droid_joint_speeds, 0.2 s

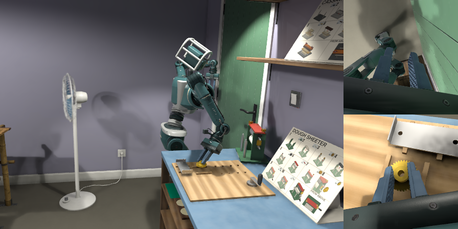R joints 43 128 -104 110 70 -66 -30, -62 -648 64, -61 -28 -74, -42 91 1, 23. L joints -1 117 22 115 -57 96 91, 329 357 319, 0 0 -100, 86 -52 -1, 27. Torso joints 365. Base. Camera -511 -1954 630, 20 95 -23, 98 -20 4

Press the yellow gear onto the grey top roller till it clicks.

[0.22, 0.31, 0.26, 0.10, 0.29, 0.14, -0.74, 0.91, -0.01, 0.00, 0.00, 0.01, -0.01, -0.01, 0.01, 0.76, 0.006, 0.000, 0.000, 0.00]
